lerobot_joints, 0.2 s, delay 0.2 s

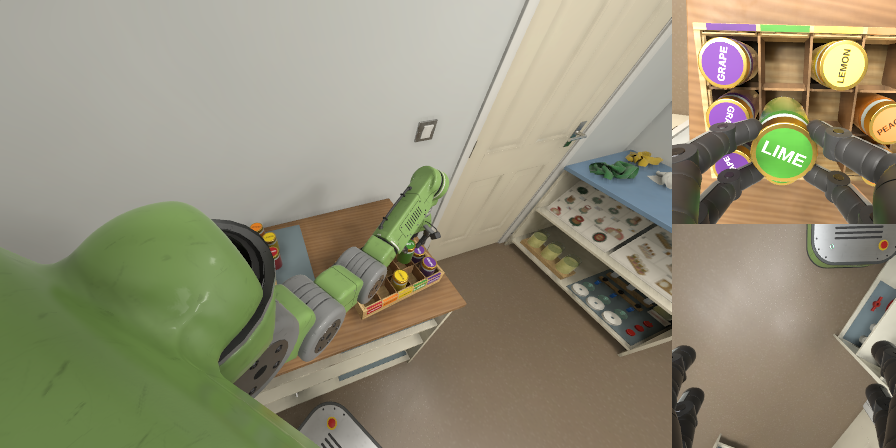R joints 30 -36 90 64 105 165 -15, 380 -371 1065, 0 0 -100, 0 100 0, 126, tips 18 -74 147, 18 74 147, -18 74 147, -18 -74 147. L joints 2 35 19 57 123 144 99, 633 212 1024, -1 0 -100, -92 38 1, 32, tips 19 24 146, 18 -24 146, -18 -22 146, -18 23 146. Torso joints 824. Base. Head 42 47. Camera 94 53 1670, 50 46 -73, 67 -74 0
{"right_j1.pos": 30.3, "right_j2.pos": -36.4, "right_j3.pos": 90.4, "right_j4.pos": 64.3, "right_j5.pos": 105.2, "right_j6.pos": 164.6, "right_j7.pos": -15.1, "right_grip.pos": 100, "right_thumb_x.pos": 18.4, "right_thumb_y.pos": -73.8, "right_thumb_z.pos": 146.7, "right_index_x.pos": 18.4, "right_index_y.pos": 73.6, "right_index_z.pos": 146.7, "right_middle_x.pos": -18.4, "right_middle_y.pos": 73.6, "right_middle_z.pos": 146.7, "right_ring_x.pos": -18.4, "right_ring_y.pos": -73.6, "right_ring_z.pos": 146.7, "left_j1.pos": 1.7, "left_j2.pos": 35.3, "left_j3.pos": 18.5, "left_j4.pos": 57.1, "left_j5.pos": 122.9, "left_j6.pos": 144.5, "left_j7.pos": 98.6, "left_grip.pos": 25, "left_thumb_x.pos": 18.9, "left_thumb_y.pos": 23.8, "left_thumb_z.pos": 146.3, "left_index_x.pos": 18.4, "left_index_y.pos": -24.0, "left_index_z.pos": 146.2, "left_middle_x.pos": -18.4, "left_middle_y.pos": -22.2, "left_middle_z.pos": 146.0, "left_ring_x.pos": -18.4, "left_ring_y.pos": 22.7, "left_ring_z.pos": 145.9, "t1.pos": 823.9, "forward.pos": 0.0, "left.pos": 0.0, "turn_left.pos": 0.0, "pan.pos": 42.0, "tilt.pos": 47.1}

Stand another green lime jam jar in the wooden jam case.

{"right_j1.pos": 30.3, "right_j2.pos": -36.5, "right_j3.pos": 90.4, "right_j4.pos": 64.3, "right_j5.pos": 105.2, "right_j6.pos": 164.6, "right_j7.pos": -15.1, "right_grip.pos": 100, "right_thumb_x.pos": 18.5, "right_thumb_y.pos": -73.8, "right_thumb_z.pos": 146.7, "right_index_x.pos": 18.4, "right_index_y.pos": 73.6, "right_index_z.pos": 146.7, "right_middle_x.pos": -18.4, "right_middle_y.pos": 73.6, "right_middle_z.pos": 146.7, "right_ring_x.pos": -18.4, "right_ring_y.pos": -73.6, "right_ring_z.pos": 146.7, "left_j1.pos": 1.7, "left_j2.pos": 36.1, "left_j3.pos": 10.9, "left_j4.pos": 57.8, "left_j5.pos": 131.7, "left_j6.pos": 132.4, "left_j7.pos": 107.3, "left_grip.pos": 14, "left_thumb_x.pos": 18.7, "left_thumb_y.pos": 7.0, "left_thumb_z.pos": 140.4, "left_index_x.pos": 19.4, "left_index_y.pos": 0.0, "left_index_z.pos": 137.2, "left_middle_x.pos": -17.4, "left_middle_y.pos": -0.2, "left_middle_z.pos": 137.9, "left_ring_x.pos": -17.4, "left_ring_y.pos": -0.3, "left_ring_z.pos": 137.9, "t1.pos": 824.0, "forward.pos": -0.1, "left.pos": 0.1, "turn_left.pos": 0.0, "pan.pos": 41.8, "tilt.pos": 47.1}
